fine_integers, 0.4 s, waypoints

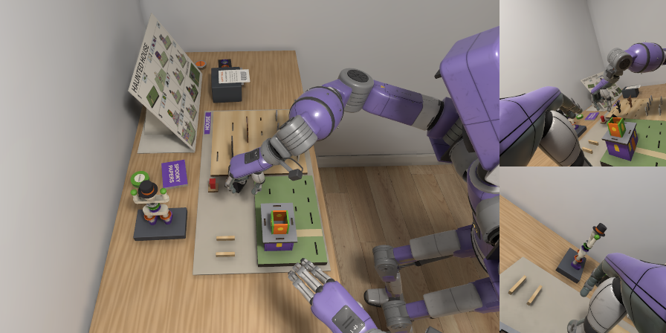R 666 -27 145, 8 0 -100, 100 4 8, 25, tips 15 18 124, 15 72 125, 7 44 74, -10 41 66. L 498 248 230, 12 -56 -82, -70 53 -47, 96, tips 15 12 123, 21 -106 124, 4 -106 125, -13 -107 122. Base. Camera 629 485 887, 2 -62 -78, -100 -4 0
66582,-2745,14506,21384,22264,877,2478,1528,1832,12448,1539,7232,12528,652,4388,7402,-997,4069,6565,49782,24816,23035,11562,-26418,8991,9600,1506,1200,12308,2107,-10568,12423,399,-10622,12529,-1252,-10687,12155,0,0,0

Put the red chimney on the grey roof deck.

74108,-10267,9180,21243,22630,639,1408,1517,2556,12403,1545,6683,12474,555,4384,7397,-997,3969,6566,49787,24815,23025,11557,-26417,8987,9600,1506,1200,12308,2107,-10568,12423,399,-10622,12529,-1252,-10687,12155,27,-13,4
